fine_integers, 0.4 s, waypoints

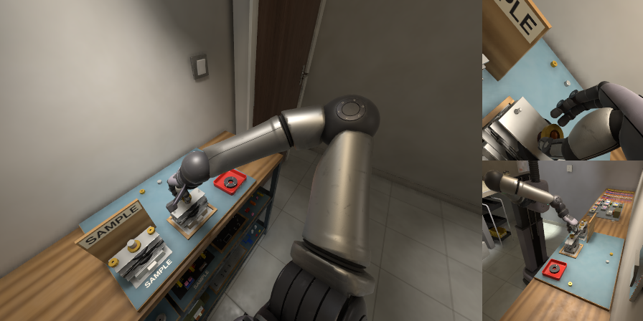R 466 -148 143, 0 0 -100, 99 16 0, 24, tips 13 20 105, 20 57 106, 5 57 105, -8 34 55. Base. Camera 111 -59 583, 54 -51 -67, -69 -73 0
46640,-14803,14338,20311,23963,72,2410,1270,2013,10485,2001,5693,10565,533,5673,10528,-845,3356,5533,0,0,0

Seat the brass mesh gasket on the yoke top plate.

46881,-15937,14775,20322,23953,49,1084,1274,2992,10289,1899,4863,10462,532,4982,10424,-845,3356,5433,-14,6,1
